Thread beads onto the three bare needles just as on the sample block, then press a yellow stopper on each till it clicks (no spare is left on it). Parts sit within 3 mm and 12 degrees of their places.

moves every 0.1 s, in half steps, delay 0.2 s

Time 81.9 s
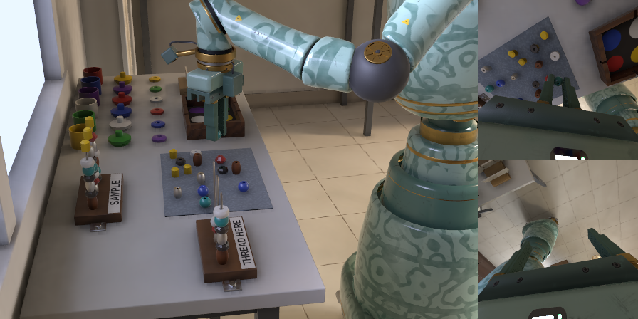C526 R532562662499600499498501600110e582493712 L489616515500600499550501586017e550573479

L503442414500474500500
L504448410500474500500
L504456405500474500500
L503462403500474500500
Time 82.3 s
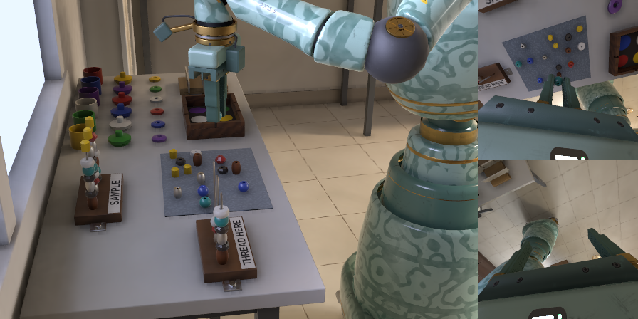C526 R532562661499600499498501600110e582493712 L490601498500600500532500595017e554563468

L504468401500474500500e520476477
L502474400498476499500e517482482
L503484398498476499500e515484486
L503492395499474502500e510490490
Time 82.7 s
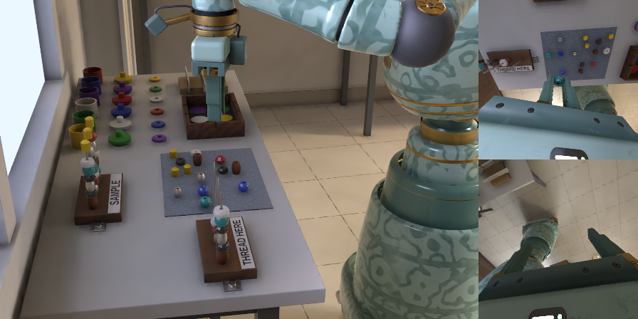C526 R532562661499600499498501600110e582493712 L491593476500600501512499599017e559555461

L502506397499474502500
L503518403497476501500
L502524420497486501500
L501526443
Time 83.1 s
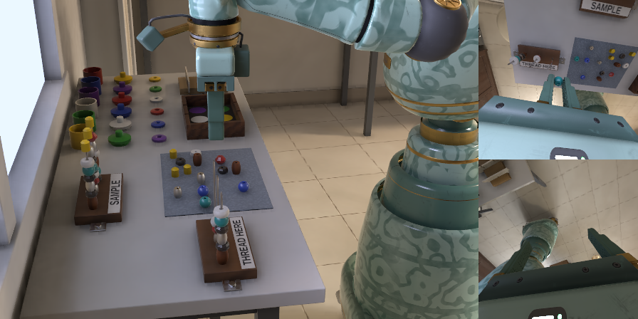C526 R532562661499600499498501600110e582493712 L492591453500600501493499600017e561553459

L500518472
hold
hold
L502500501500500500500
